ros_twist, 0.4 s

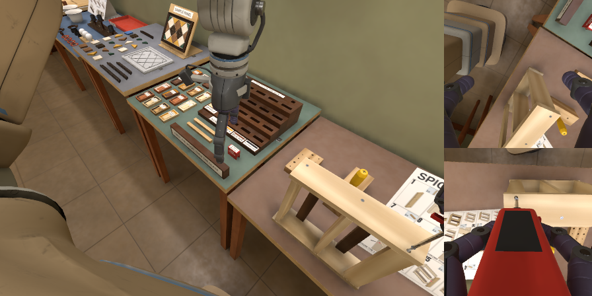R 392 -208 426, 0 2 -100, 27 96 2, 34, tips 0 -27 145, 0 24 145. L 361 195 423, -1 -1 -100, 96 28 -1, 100, tips 0 59 146, 0 -58 146. Base. Camera 84 41 739, 57 35 -74, 52 -86 0

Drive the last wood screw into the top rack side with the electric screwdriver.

right_twist: {linear: {x: -0.001, y: 0.001, z: -0.018}, angular: {x: 0.00, y: 0.00, z: 0.00}}
right_gripper: {position: 0.019}
right_thumb: {thumb_x: 0.000, thumb_y: 0.000, thumb_z: 0.000}
right_index: {index_x: 0.000, index_y: 0.000, index_z: 0.000}
left_twist: {linear: {x: -0.001, y: 0.001, z: 0.000}, angular: {x: 0.00, y: 0.00, z: 0.00}}
left_gripper: {position: 0.100}
left_thumb: {thumb_x: 0.000, thumb_y: 0.000, thumb_z: 0.000}
left_index: {index_x: 0.000, index_y: 0.000, index_z: 0.000}
cmd_vel: {linear: {x: 0.000, y: 0.000}, angular: {z: 0.000}}
